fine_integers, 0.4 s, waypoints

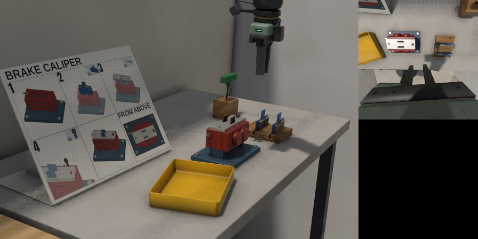R 494 -205 227, 0 0 -100, 12 -99 0, 25. Camera -61 1075 524, 51 -81 -31, -84 -54 4
49436,-20451,22654,-31343,-1816,64,2461

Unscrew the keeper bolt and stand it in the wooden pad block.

52979,-17453,17654,-31302,2305,-8,2461
